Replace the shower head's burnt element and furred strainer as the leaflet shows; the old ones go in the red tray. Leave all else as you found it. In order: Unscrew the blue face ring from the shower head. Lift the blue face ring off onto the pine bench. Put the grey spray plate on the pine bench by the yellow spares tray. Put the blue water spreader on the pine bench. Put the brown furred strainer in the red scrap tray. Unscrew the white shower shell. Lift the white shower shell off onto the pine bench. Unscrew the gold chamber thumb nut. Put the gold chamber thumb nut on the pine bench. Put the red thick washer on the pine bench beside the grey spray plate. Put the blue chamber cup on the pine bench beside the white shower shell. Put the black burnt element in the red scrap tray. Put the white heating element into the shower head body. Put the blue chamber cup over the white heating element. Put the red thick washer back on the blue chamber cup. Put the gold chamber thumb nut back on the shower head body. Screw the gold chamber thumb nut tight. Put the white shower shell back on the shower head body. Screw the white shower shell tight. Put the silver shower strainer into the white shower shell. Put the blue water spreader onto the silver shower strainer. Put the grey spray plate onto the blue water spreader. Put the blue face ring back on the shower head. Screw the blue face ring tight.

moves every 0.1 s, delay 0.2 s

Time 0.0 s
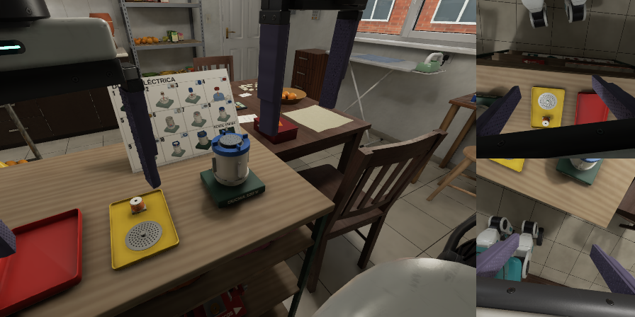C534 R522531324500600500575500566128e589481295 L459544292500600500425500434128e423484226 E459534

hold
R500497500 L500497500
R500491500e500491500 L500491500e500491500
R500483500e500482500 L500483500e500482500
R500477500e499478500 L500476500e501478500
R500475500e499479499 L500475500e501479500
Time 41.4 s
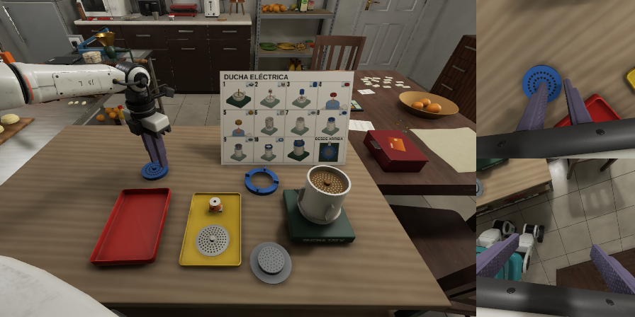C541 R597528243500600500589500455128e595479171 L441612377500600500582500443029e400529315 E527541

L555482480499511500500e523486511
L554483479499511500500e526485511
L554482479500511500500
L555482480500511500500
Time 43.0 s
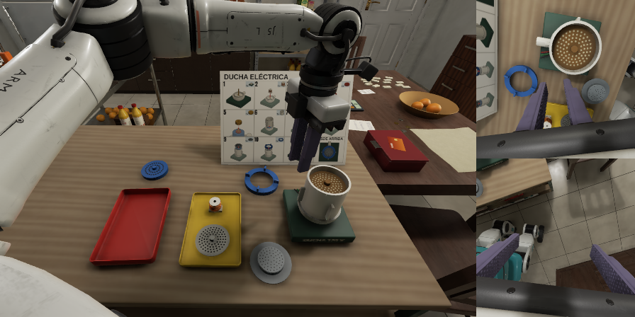C541 R597528243500600500589500455128e595478171 L537582341499600500528500404029e461513323 E527541

L522511493500506499500
L509506497
L502501500
hold
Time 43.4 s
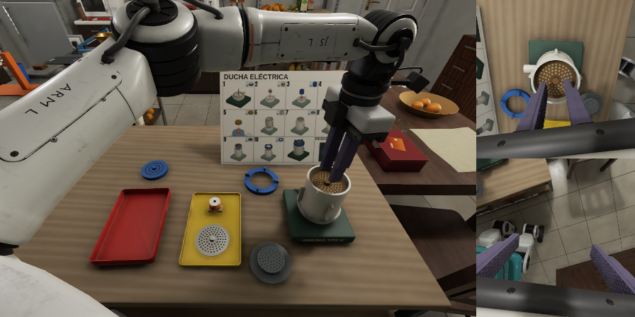C541 R597528243500600500589500455128e595479171 L550585336499600499517499401029e477516318 E527541

hold
L500508500
L500516500
L499517500e500505502
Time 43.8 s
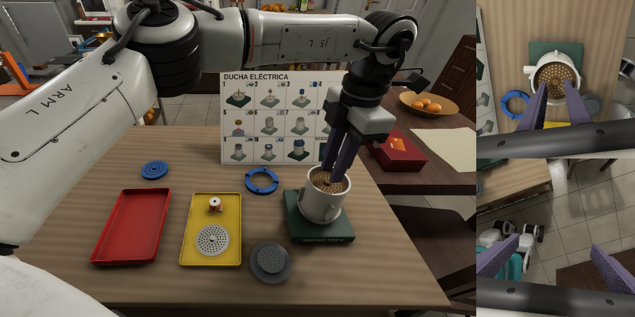C541 R597528243500600500589500455128e595479171 L551585336500600500517499401029e478516318 E527541

L499514501e500502501
L500508500
hold
hold
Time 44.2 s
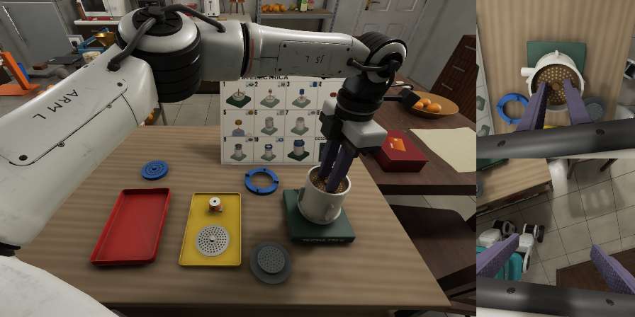C541 R597528243500600500589500455128e595479171 L550592336500600499517499401029e477518319 E527541

hold
L500500500501500500470
hold
L500500500500500500500
hold
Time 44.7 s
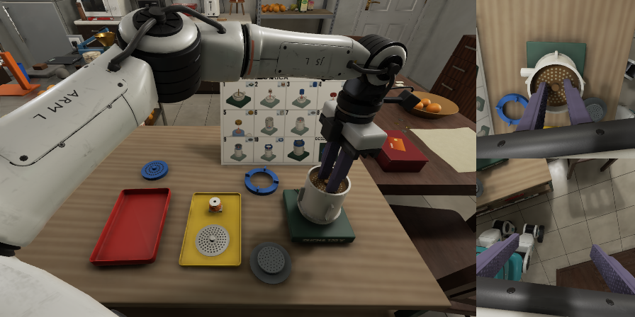C541 R597528243500600500589500455128e595479171 L550592336500600500517500401029e477518319 E527541

L500500500
hold
L500495500
L500488500
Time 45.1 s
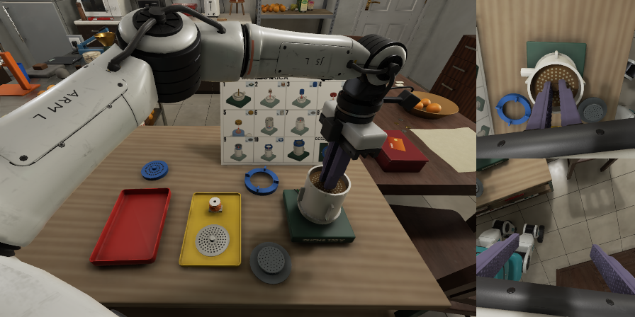C541 R597528243500600500589500455128e595479171 L550592336500600500517500401013e477518319 E527541

L500482500
L500480500
L492481500500501500500
L478484498500503500500
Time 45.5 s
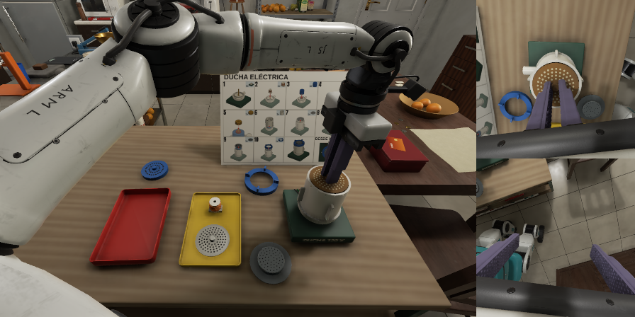C541 R597528243500600500589500455128e595479171 L550586336500600500517500401012e477516318 E527541

L462490498500504500500
L447500497499505501500
L439508496499506501500
L437513496499507501500
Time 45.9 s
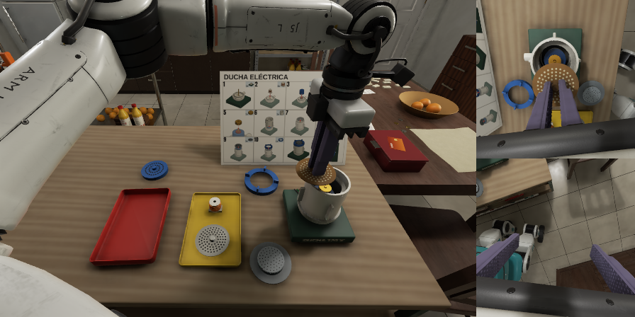C541 R597528243500600500589500455128e595479171 L539581335501600501512501401012e467511321 E527541

L437515495499507501500
L438516495499506501500
L438517496499506501500e441509494
L438518496499507501500e442510489
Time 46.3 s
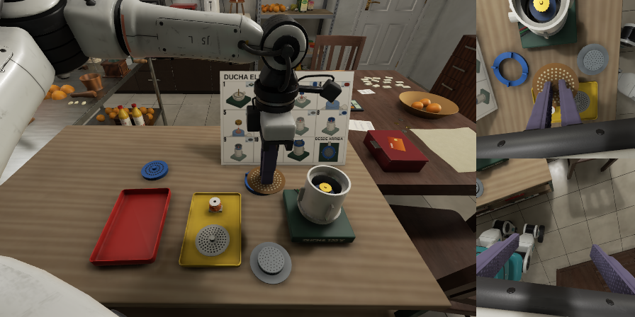C541 R597528243500600500589500455128e595479171 L511586333501600501502501400012e440512325 E527541

L438518495499507501500
L438518495499506501500
L438518496500506501500
L439518496500506501500
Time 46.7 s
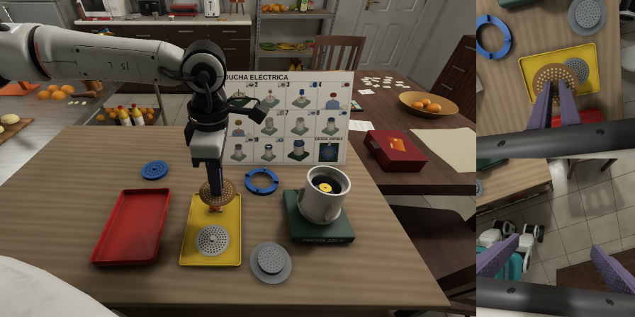C541 R597528243500600500589500455128e595479171 L485594331501600500492500400012e413518321 E527541

L439518495500506501500
L438518495499507501500
L439518496500507501500
L441520496500506501500
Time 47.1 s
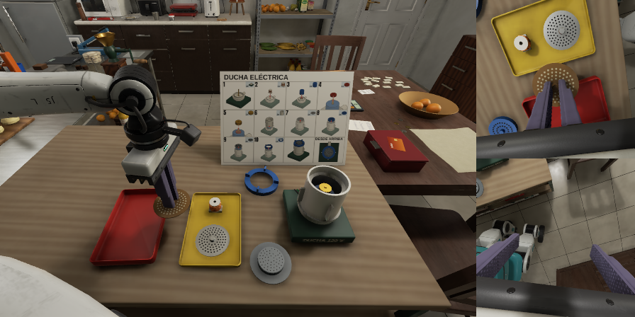C541 R597528243500600500589500455128e595479171 L458602329501600500483500402012e389528306 E527541

L450523496500505501500
L464526498500504501500e487516470
L480521499500503502500
L493510500
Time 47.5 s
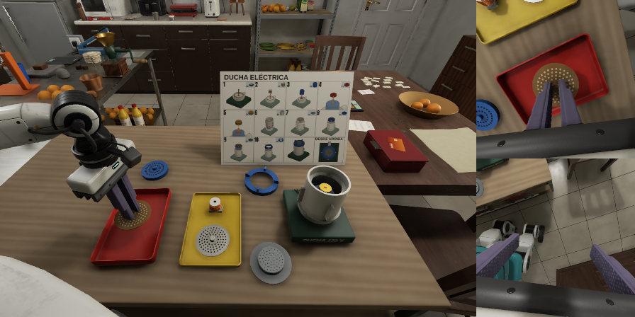C541 R597528243500600500589500455128e596479171 L434611328501600500474500403012e374539285 E527541

hold
hold
hold
L500509500
L500518499
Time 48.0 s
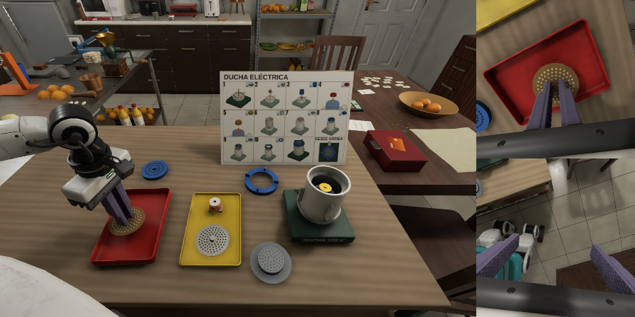C541 R597528243500600500589500455128e595479171 L431615327499600500472500404012e372541282 E527541

L500519499500500499500
L500515499
L500508499
hold
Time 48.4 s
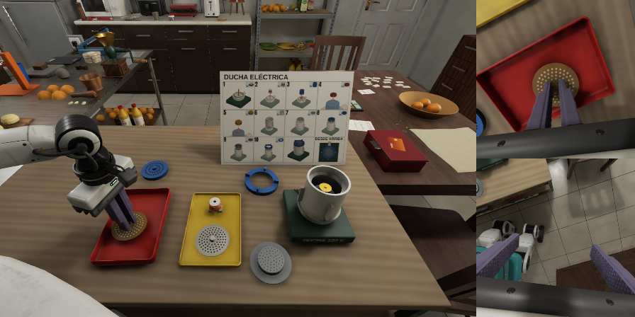C541 R597528243500600500589500455128e595479171 L431621327500600500472500404012e372541282 E527541

hold
L500500500
L500500500500500500540
L500500500500500500540
L500500500500500500540
